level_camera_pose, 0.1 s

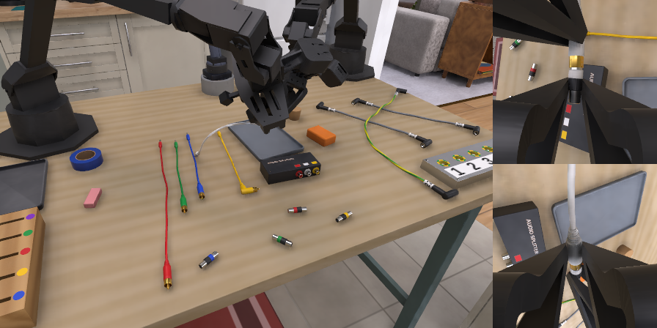R 30 265 529, 12 84 52, -32 -47 82, 10. L 64 275 551, -26 78 -57, -39 45 80, 9. Camera 385, 0 57 82, 100 -1 0
R507566382512584552468453582010 L516569388474578443461545580009

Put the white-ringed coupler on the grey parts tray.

R506566383512584553467453582000 L515569388472577443463546581000
